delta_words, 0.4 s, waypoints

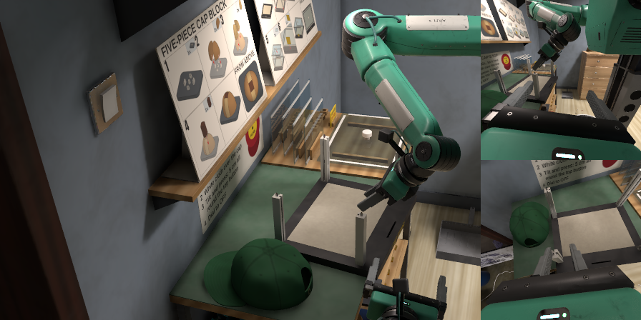R 214 817 1131, -59 73 33, 48 -1 88, 37. L 241 797 860, 32 5 95, 93 16 -33, 110. Base. Camera 1810, -5 52 85, 100 9 0

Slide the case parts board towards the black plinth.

R right 25 away 147 tipaway 0 L away 1 tipaway 0 B500500500
